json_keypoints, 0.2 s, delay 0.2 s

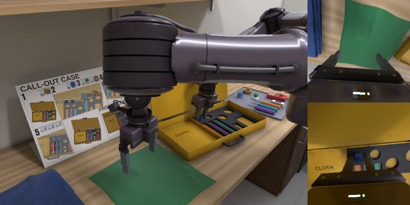R 493 -236 812, 15 -6 -99, -36 -93 0, 33. L 453 245 906, 0 0 -100, 0 -100 0, 110. Base. Camera 80 684 1365, 53 -72 -44, -80 -59 0
{"right": {"points": [475.4, -229.0, 930.9, 502.5, -211.5, 812.4, 483.3, -260.9, 812.5]}, "left": {"points": [453.0, 245.2, 1025.7, 452.8, 180.0, 905.8, 452.7, 310.0, 905.6]}, "base": [0.0, 0.0, 0.000]}

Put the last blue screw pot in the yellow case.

{"right": {"points": [474.6, -229.0, 932.5, 503.8, -206.4, 814.0, 480.6, -266.1, 814.2]}, "left": {"points": [453.1, 245.3, 1025.6, 452.8, 180.1, 905.7, 452.7, 310.1, 905.5]}, "base": [0.0, -0.1, 0.000]}
